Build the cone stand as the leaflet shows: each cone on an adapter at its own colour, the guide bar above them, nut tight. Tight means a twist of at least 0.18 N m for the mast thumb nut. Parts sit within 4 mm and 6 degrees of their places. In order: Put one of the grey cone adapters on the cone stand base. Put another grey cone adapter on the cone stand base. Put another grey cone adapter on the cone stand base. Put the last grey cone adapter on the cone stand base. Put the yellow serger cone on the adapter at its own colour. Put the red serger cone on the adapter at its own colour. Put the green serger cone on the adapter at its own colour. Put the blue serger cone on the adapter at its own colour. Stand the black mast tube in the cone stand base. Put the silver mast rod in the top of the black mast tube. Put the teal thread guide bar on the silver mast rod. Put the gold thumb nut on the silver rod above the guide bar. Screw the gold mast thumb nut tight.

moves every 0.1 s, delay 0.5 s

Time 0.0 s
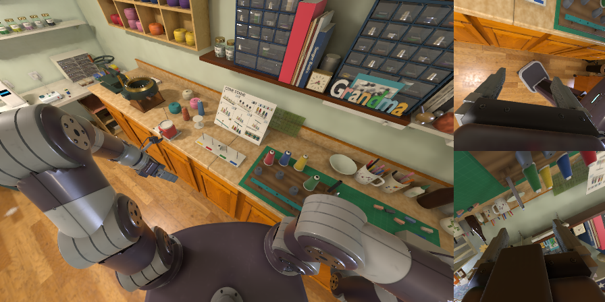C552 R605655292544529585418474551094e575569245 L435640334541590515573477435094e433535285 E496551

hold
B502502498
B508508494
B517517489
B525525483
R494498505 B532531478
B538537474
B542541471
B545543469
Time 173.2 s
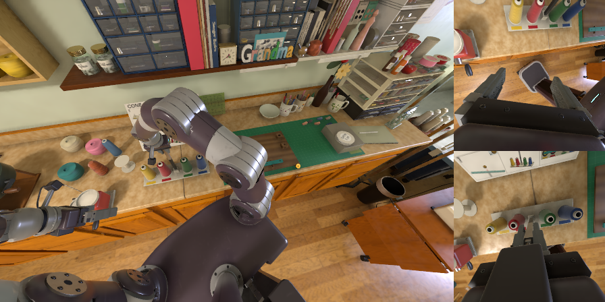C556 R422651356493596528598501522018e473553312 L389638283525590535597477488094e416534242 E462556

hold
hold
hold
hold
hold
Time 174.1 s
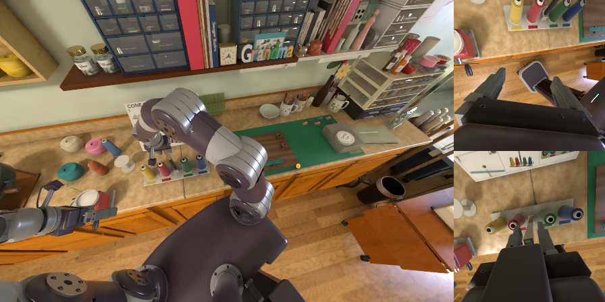C556 R422652356493596528598501522035e473553312 L389638283525590535597477488094e416534241 E462556

R525467501500505500500
R545487502499510499506
R553504503499513499500
R554513503499514500504
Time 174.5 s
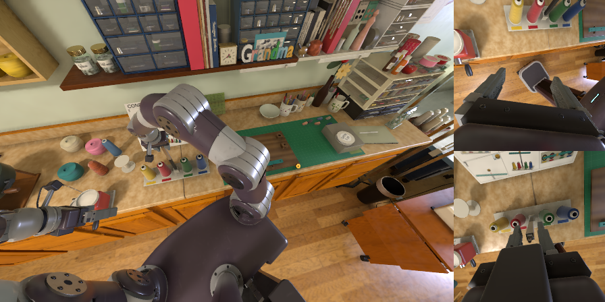C557 R422640356493596528598501522035e477548309 L389639283526590535597477488094e416534241 E462556

R553520502499515499500
R552524501500515499504
R552525501500516499500
R552524501500517499504
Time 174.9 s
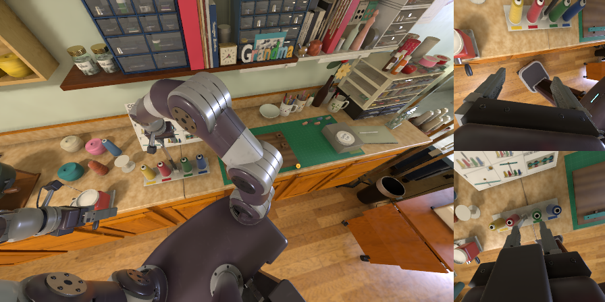C556 R437632357496596528600501510043e488541306 L389638283526590535597477488094e416534242 E462556

R551525501500517499500
R552525501499518500500e507502511 Le500500499
R551525501499520500500e507502514
R551525500500521499500
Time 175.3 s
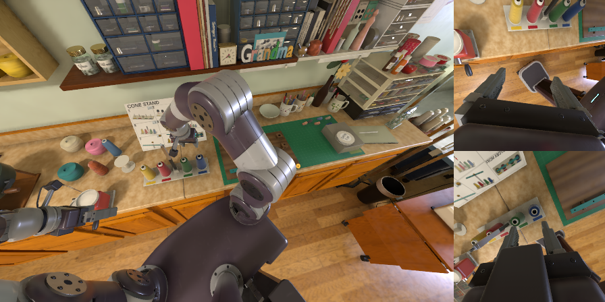C556 R457641358501596528600501490051e494541305 L389638283526590535597477488094e416534241 E462556

R551525500500521499500
R551524500500522499505e511511517
R551524500500522499500
R551525500500523499500
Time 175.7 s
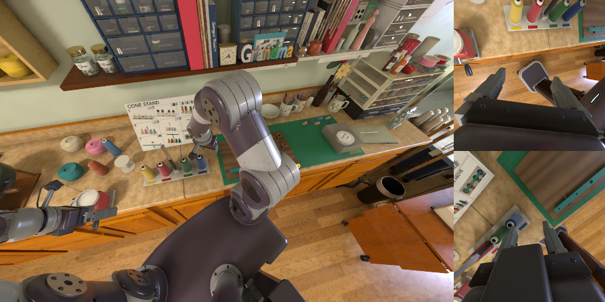C556 R482654359509596525592501460055e500542310 L389638283526590535597477488094e416534241 E462556

R550525500501523499497
R550524500501523499500
R550523500500523500500
R549524500500522500500
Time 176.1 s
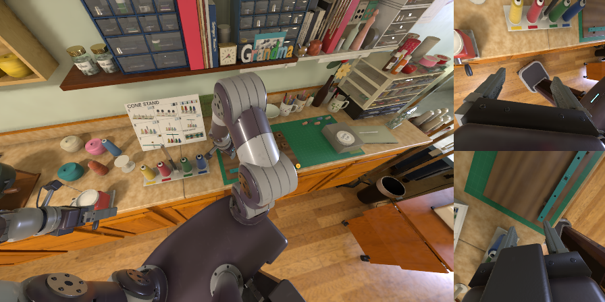C556 R504665359517597519574501433060e505548317 L389638283526590535597477488094e416534241 E462556

R544522500500520499500
R537519500500517498500
R524517499501510499500
R512514499501505499500
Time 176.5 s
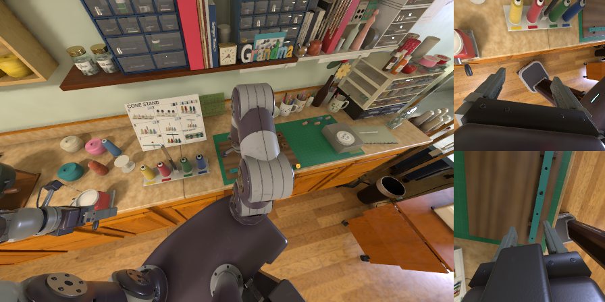C556 R526676360522597512547501412057e514557324 L389638283526590535597477488094e416534241 E462556

R505508499
hold
hold
hold
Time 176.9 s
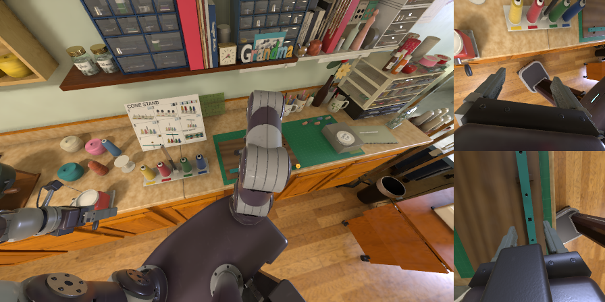C557 R540685360524597506525500403057e521564329 L389638283525590535597477488094e416534241 E462556

hold
hold
hold
R499500499
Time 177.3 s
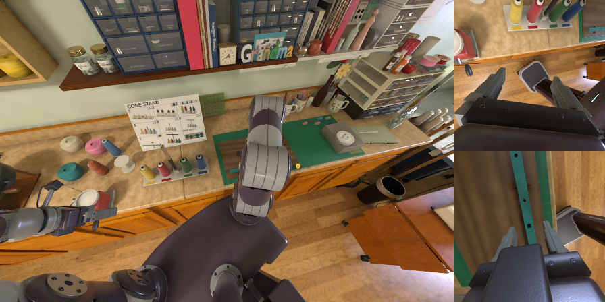C557 R543688360525597506523500403057e523568330 L389638283525590535597477488094e416534241 E462556

hold
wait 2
R498508500500500500497
R497518501500501500481
R498521501
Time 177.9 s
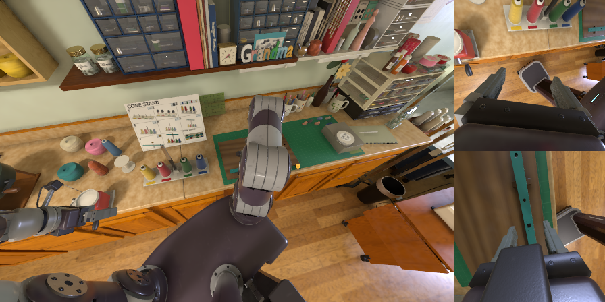C556 R542688360525597506523500403057e523568330 L389638283525590535597477488094e416534241 E462556

R499518500
R500513499
R500507499
R500502499
R500500499500500500503
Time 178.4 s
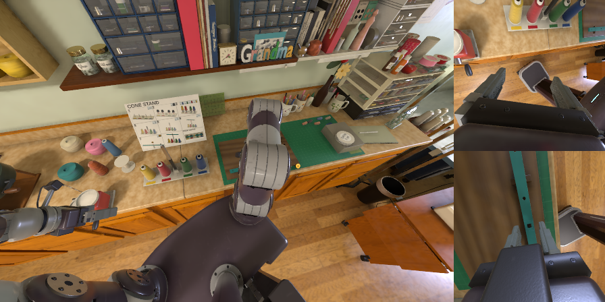C556 R541694361525597505522500402038e523575332 L389638283525590535597477488094e416534241 E462556

hold
R500499499500500500460
hold
hold
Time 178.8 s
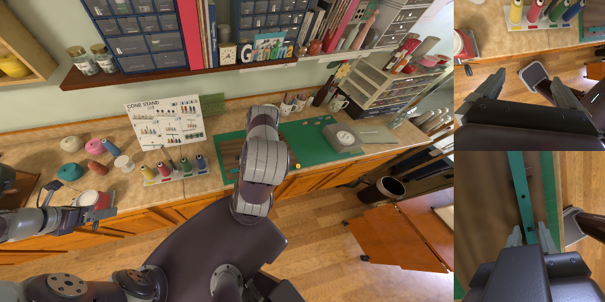C557 R541699361525597506522500402038e523578332 L389638283525590535597477488094e416534241 E462556

hold
hold
hold
R500498499
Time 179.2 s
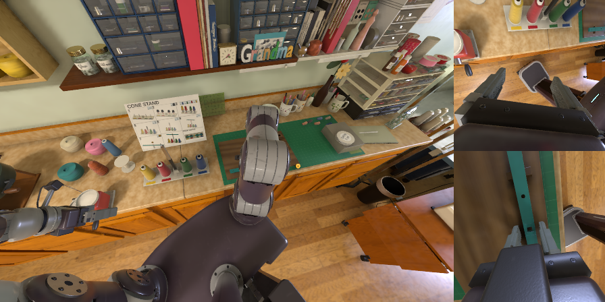C557 R541699361525597505522500402041e523578332 L389638283525590535597477488094e416534241 E462556

R500491499
R501484500
R501482499
R500485499
R500491499
hold
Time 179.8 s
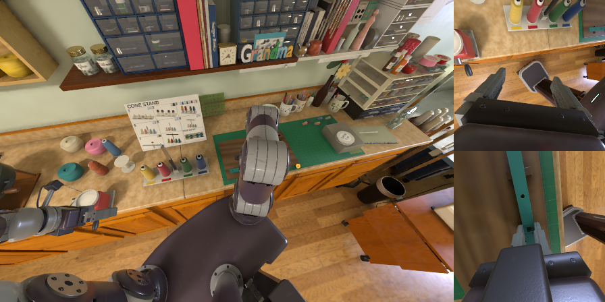C557 R541697360525597506522500402022e522577332 L389638283525590535597477488094e416534241 E462556

hold
hold
hold
R500497499e501498502 L500498499
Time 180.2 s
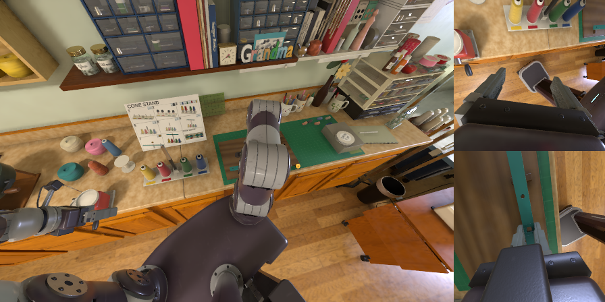C556 R541691361525597506522500402022e522572331 L389638283525590535597477488094e416534241 E462556

R500492499e501491503 L500492499e501493500
R500485499e501485502 L500485499e502487499
R500478500e500479500 L501478499e503482498
R500475499e500477499 L501476498e503479499
R501477499e500478500 L500478498e501480499
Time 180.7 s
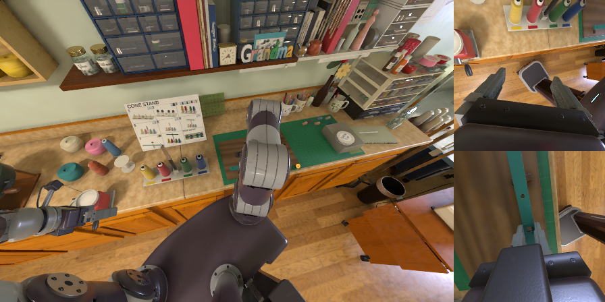C557 R541691360525597505522500402022e522572331 L389638283525590535597477488094e416534241 E462556

R501479499e501480500 L500479499e500481500
R500481499e500482500 L500481499e500481500
R500481500e500482500 L500481499e500481500
R500481499e500481500 L500481499e500481500
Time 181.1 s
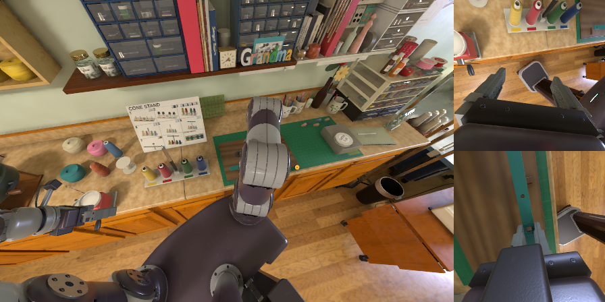C557 R541690360525597506522500402022e522570331 L389637283525590535597478488094e417534241 E462556

R500481499e500481500 L501481499e500481500
R500481499e500481500 L501481499e500481500
R500483499e500483501 L500483499e498482501
R500488499e501488501 L500489499e495484502
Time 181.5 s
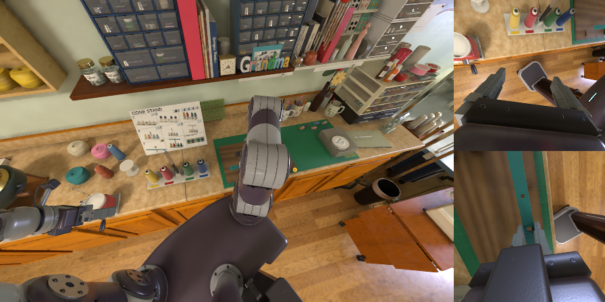C557 R541689361525597505522500402022e522569331 L389637283525590535597477488094e417533241 E462556

L500495499
L500499499
hold
hold
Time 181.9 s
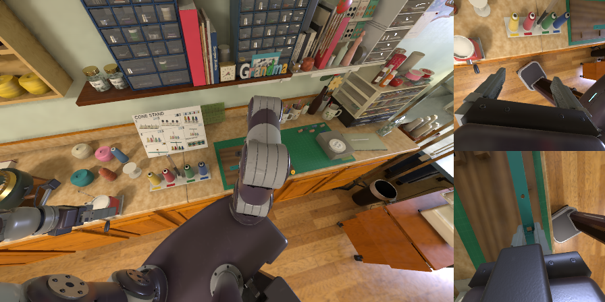C557 R541690361525597505522500402022e522570331 L389637283525590535597477488094e417534241 E462556

hold
R491495499500493501500
R482492500499486501500
R475491499498480501500
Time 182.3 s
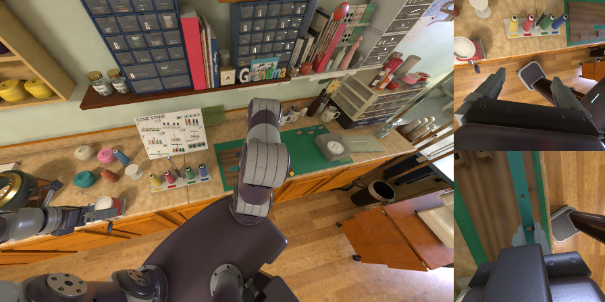C557 R541692360525597505522500402022e522572332 L389639283526590535597477488094e416534241 E462556

R471490499498475501500
R470489499498474501500
R470489500497474501500
R469490499497474501500
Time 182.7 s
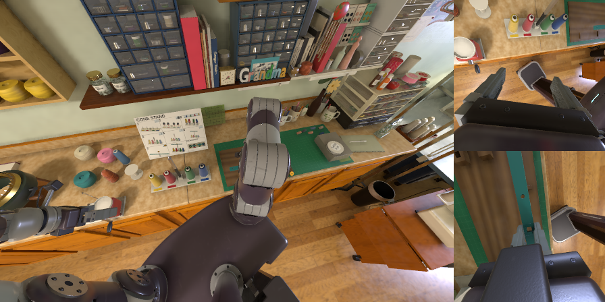C557 R540691361525597507526500403022e521570331 L389638283525590535597477488094e416534241 E462556

R469490499497474501500
R469489499497474501500
R469490499498474501500
R469490500498473501500
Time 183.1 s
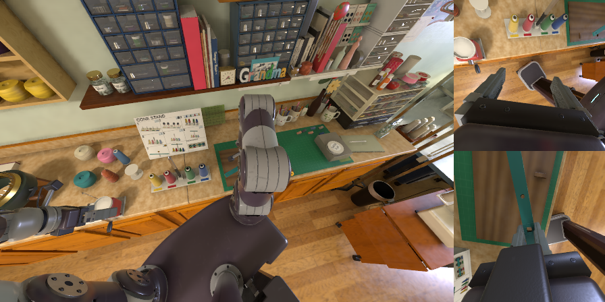C556 R526686361520597512562497421022e514564329 L389638283525590535597477488094e416534241 E462556

R469489499498473500500
R469489499498474500500
R469490499498474500500
R469490499499473500500
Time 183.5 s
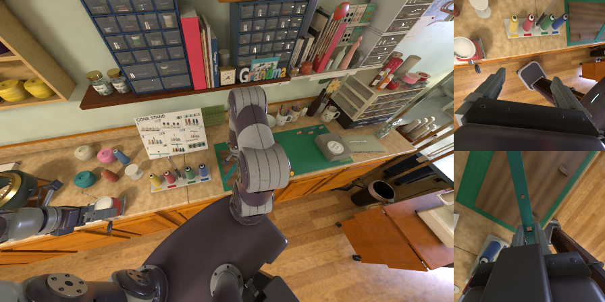C557 R512681361514598516587495451022e507559328 L389638283525590535597477488094e416534241 E462556

R468489499499473501500
R467488499498474501500
R467488499498474500500
R467489500499474500500
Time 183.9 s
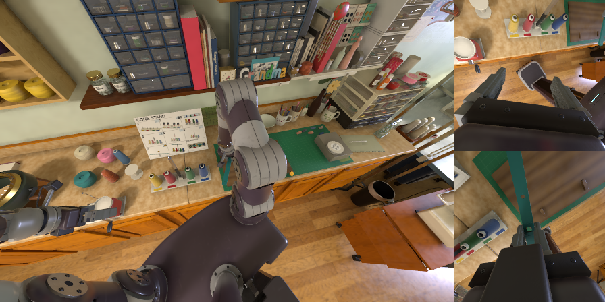C556 R498677361508598518599493490022e500554329 L389638283525590535597477488094e416534241 E462556

R468490500500474500500
R468490499500474500500
R466488499500474500500
R465488498499474501500
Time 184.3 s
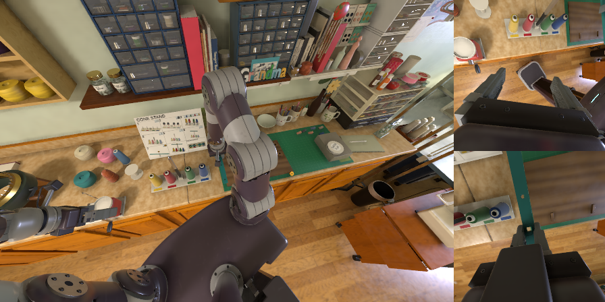C556 R485673361502598518596493526022e494550330 L389638283525590535597477488094e416534241 E462556

R465488497499474501500
R463487498500474500500
R462487499501474500500
R461487500501474499500
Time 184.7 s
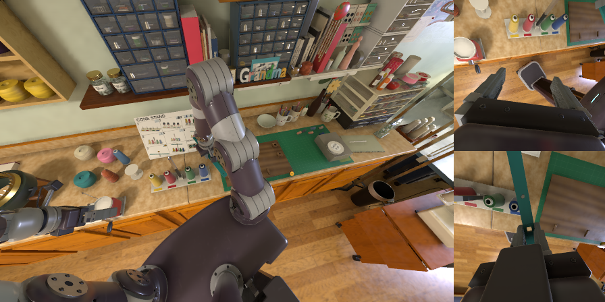C557 R468667361496599516575493565022e486546328 L389638283525590535597477488094e416534241 E462556

R461486499502473499500
R461488499502474499500
R462490499502475499500
R466494498498477504500
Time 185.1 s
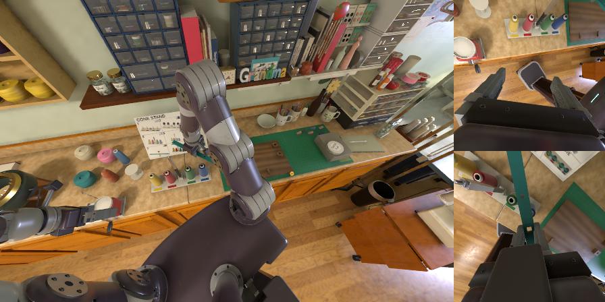C556 R452662361491599513544493590022e481546325 L389638283525590535597477488094e416534241 E462556

R471497497492481509500
R479498498491487510500
R487498498492491509500
R494498499495496506500
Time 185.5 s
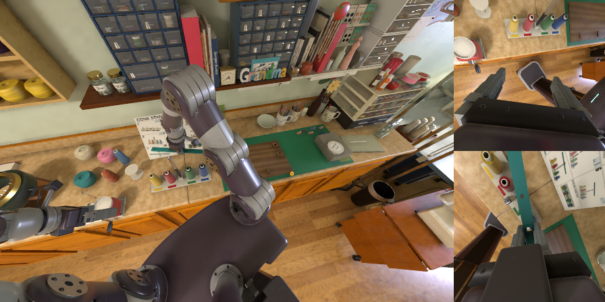C557 R434657360488599511505490599022e475549323 L389638283525590535597477488094e416534241 E462556

hold
hold
hold
hold
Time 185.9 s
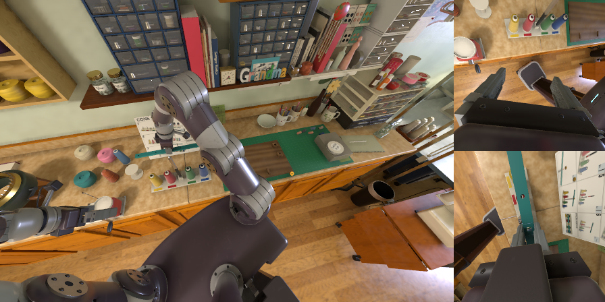C557 R422656359477597497479498598022e474553327 L389638283525590535597477488094e417534241 E462556

R503499500
hold
R503499500
hold
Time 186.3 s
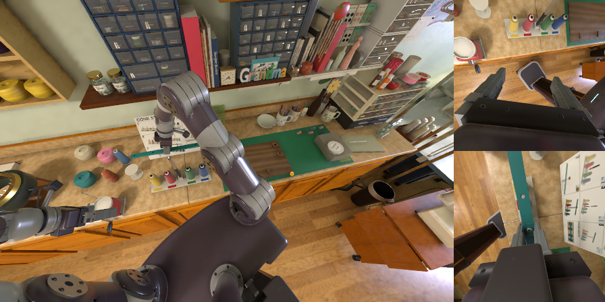C557 R421656359473596494477500597022e474553327 L389638283525590535597477488094e417534241 E462556

hold
R501499499
hold
hold
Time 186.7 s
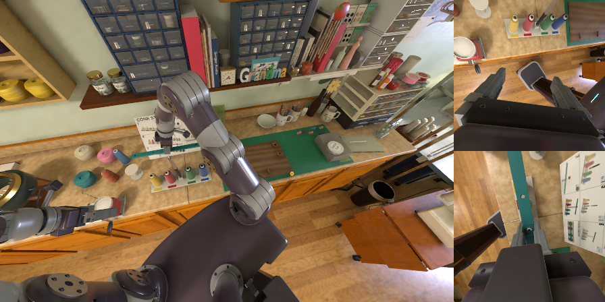C557 R422656359473596494478500597022e474553327 L389638283526590535597477488094e417534241 E462556

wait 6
R501499499
hold
hold
R503503492
R504508485
R504509486
R503508491
R502507496
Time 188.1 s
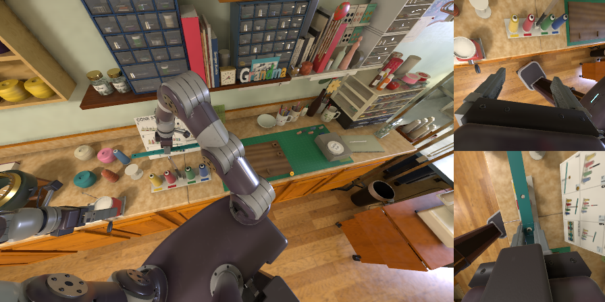C557 R422656359473596494478500597022e474553327 L389638283525590535597477488094e417534241 E462556

R503507499
R503507500
R502507500
R501504499
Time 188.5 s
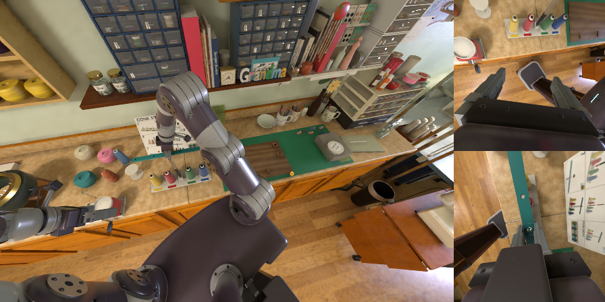C557 R422659355473596494478500597022e473552326 L389638283525590535597477488094e417534241 E462556

R500502499
R500501499
R500501499
R500502499
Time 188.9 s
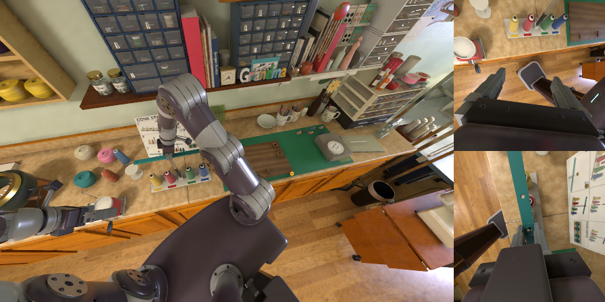C557 R423663354473596494478500597022e472554327 L389638283526590535597477488094e417534241 E462556

R502502500
R502502500
R502502499
hold
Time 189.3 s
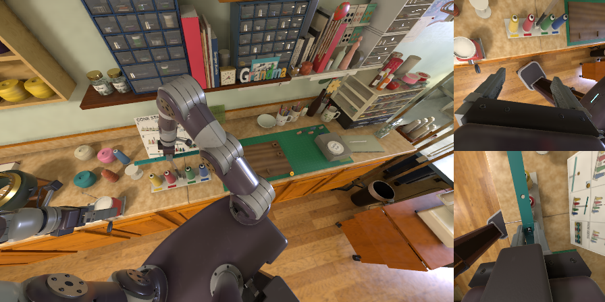C557 R423664354473596494478500597022e471555328 L389638283525590535597477488094e417534241 E462556

hold
R501499500
hold
hold
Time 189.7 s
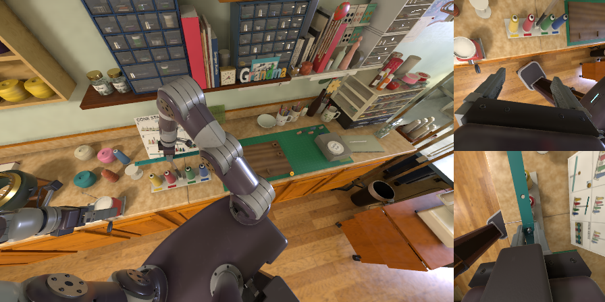C557 R423666354473596494478500597022e471556328 L389638283525590535597477488094e417534241 E462556

hold
R501499499500500500521
hold
hold
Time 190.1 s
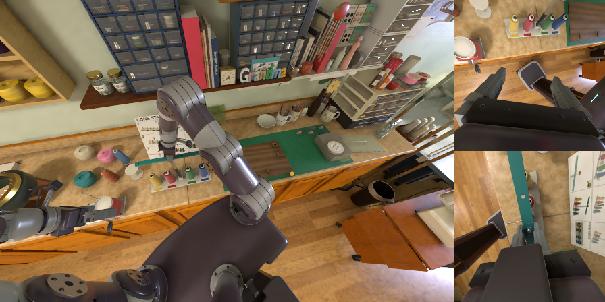C557 R423666354473596494478500597022e471556328 L389638283525590535597477488094e417534241 E462556

hold
hold
hold
R510490500500503499500
R522482501501507498505
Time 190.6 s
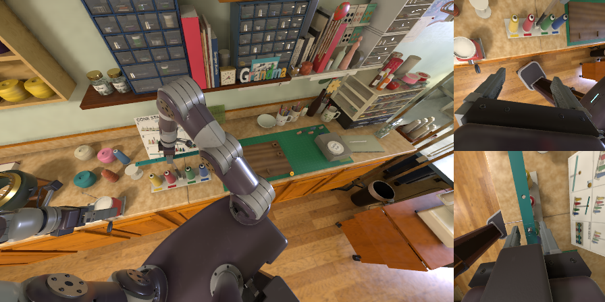C557 R423666354474596494478500597043e471556328 L389638283525590535597477488094e417534241 E462556

R537486501502513496500
R550493502502519495500
R556498503502522494500
R558500503502523493500
R557502503501524493500
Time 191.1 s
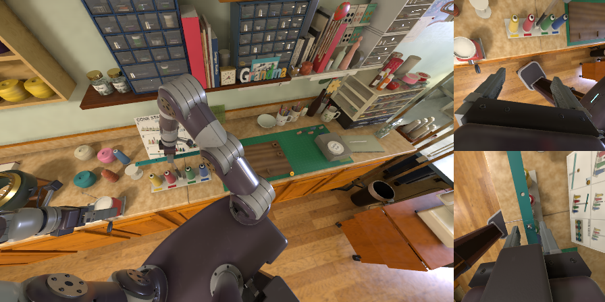C557 R427662354475597496483500598048e474552326 L389639283526590535597477488094e417534241 E462556

R555503502501524494505
R554505501501525495500
R552508501500525496500
R551513501499525497500
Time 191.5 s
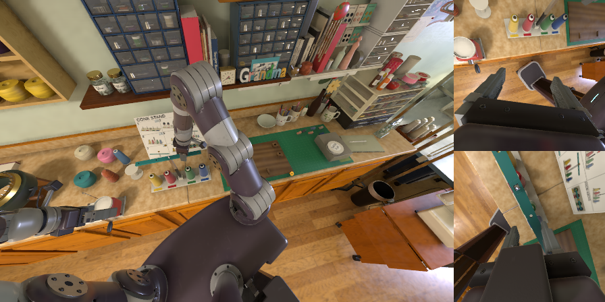C556 R446660356481598505510497599048e481546325 L389638283526590535597477488094e416534241 E462556

R549516501498525499500
R547517501498525500500
R547516500499525499505
R546517499499526500500
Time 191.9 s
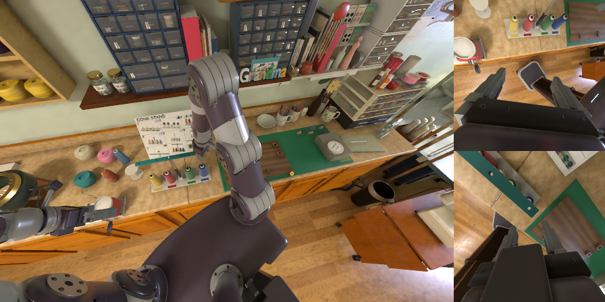C556 R469662357491599511545495589053e490542325 L389638283526590535597477488094e416534241 E462556

R546517499499525500503e528515508 Le500501500
R546517499499525501500e531517503 Le500499500
R545517498499525501500e531517504 Le499498500
R544516498499526501500e531516509 Le499498501
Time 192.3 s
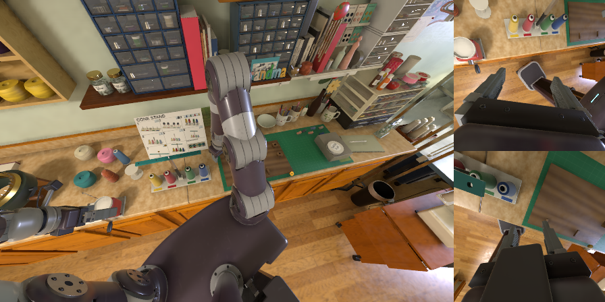C557 R489669358496599510575496566053e498545332 L389638283526590535597477488094e416534241 E462556

R543516499499525501500e531515510 Le499498501
R543517499499525501500e532515511
R544518499499525501500e533517508 Le501500500
R545518498499525501500e533519503 Le500499500
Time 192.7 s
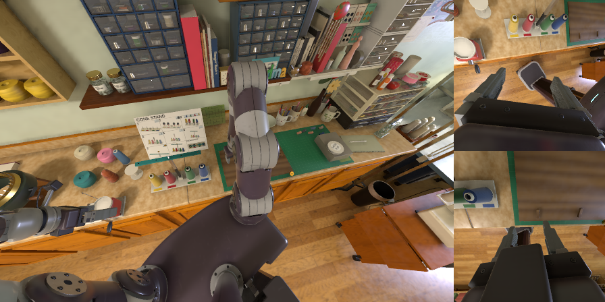C556 R510677359499600509596498529056e512552337 L389638283525590535597477488094e416534241 E462556

R545517497499525500500e532518502 Le499498500
R545517497499526500500e533518504
R546518498499526500500
R548518500500525500500
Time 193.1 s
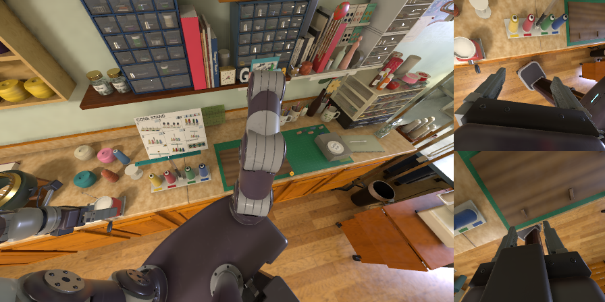C557 R526683360501600507600499496056e522557339 L389638283525590535597477488094e416534241 E462556

R550518501500525500500
R551519500499525500500
R553520500499524500500
R553520500499523500500
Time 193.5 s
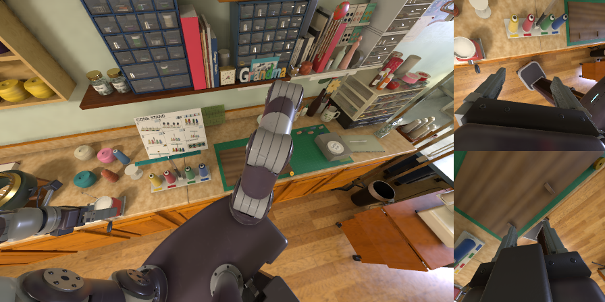C556 R546691360501600505591501459056e536565340 L389638283525590535597477488094e415533242 E462556

R552519500499523500500
R551519500499522500500
R550519501500521500500
R546517501500519500500
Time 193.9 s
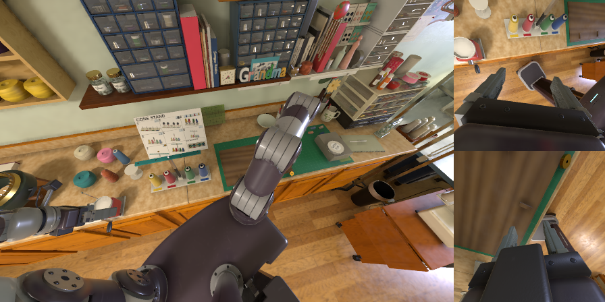C557 R567699360501600503569501428056e551574340 L389638283525590535597477488094e415533241 E462556

R538515500500515500500
R524515499500509500500
R512514499500504499500
R504508499
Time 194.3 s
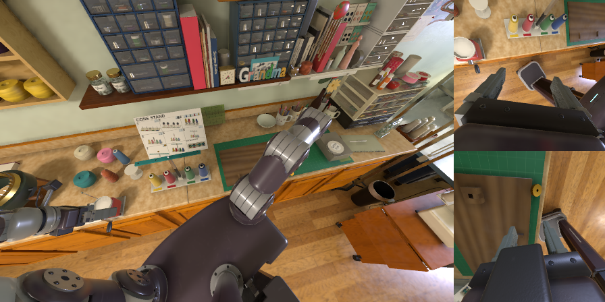C557 R593709361500600501538501407056e568591337 L389638283525590535597477488094e415533241 E462556

hold
hold
R500499500500500500500
hold
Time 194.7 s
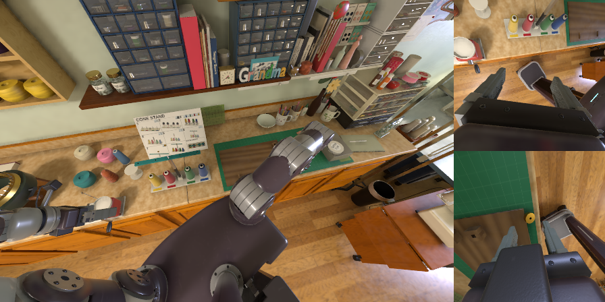C557 R604716361499600501523501403056e573602335 L389638283525590535597477488094e415533241 E462556

hold
hold
hold
hold
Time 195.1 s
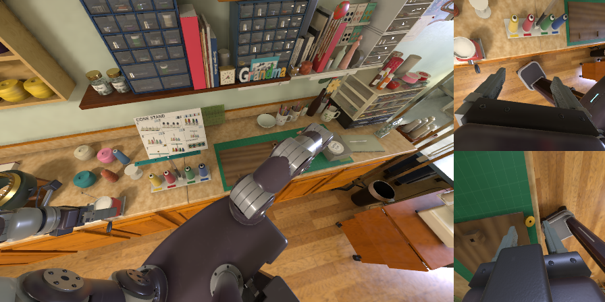C557 R605717361500600501523501403056e574602335 L389638283525590535597477488094e415533241 E462556

hold
R498499499
hold
hold
R499499499
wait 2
